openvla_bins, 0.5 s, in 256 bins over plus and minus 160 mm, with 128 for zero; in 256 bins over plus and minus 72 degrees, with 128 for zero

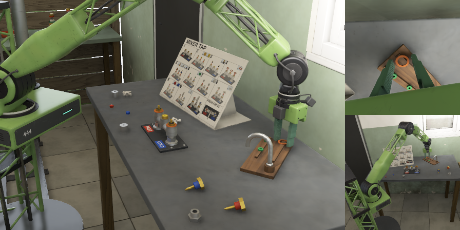R 344 86 1302, 0 92 39, 55 33 -76, 43. Base. Camera 616, 0 -92 -40

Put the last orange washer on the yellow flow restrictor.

128 129 128 128 128 128 68 128 128 128
